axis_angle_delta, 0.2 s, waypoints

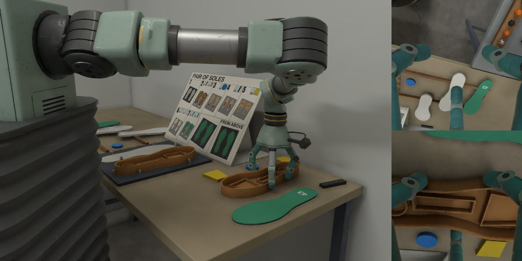R 324 -567 825, 0 0 -100, -41 91 0, 87, tips 0 -48 147, 42 20 147, -53 29 147. L 440 299 1046, 0 0 -100, -7 100 0, 70, tips 0 43 146, 37 -21 147, -37 -22 147. Base. Camera -524 -519 1176, 95 19 -26, 19 -98 -1

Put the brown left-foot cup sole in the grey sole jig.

right position: 0.1 0.0 2.4; rotation: 0.12 0.03 0.99 0.2; gripper: 7.2; thumb: 0.0 0.2 0.0; index: -0.5 0.1 -0.1; middle: 1.0 -0.5 0.0
left position: 0.0 0.0 0.0; gripper: 7.0; thumb: 0.0 0.0 0.0; index: 0.0 0.0 0.0; middle: 0.0 0.0 0.0
base: 0.0 0.0 0.0
